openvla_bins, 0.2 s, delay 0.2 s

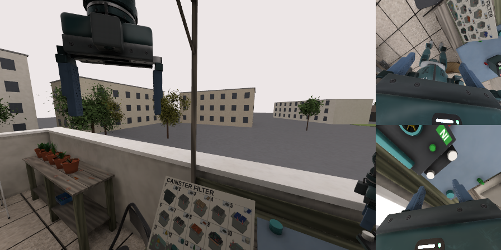R 588 309 410, -6 97 23, -84 7 -54, 68. L -113 -28 208, 0 99 14, 96 -4 29, 110. Base. Camera 608, 0 -99 -14

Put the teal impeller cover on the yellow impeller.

104 148 158 124 89 119 156 128 128 128 128 128 128 255 128 128 128
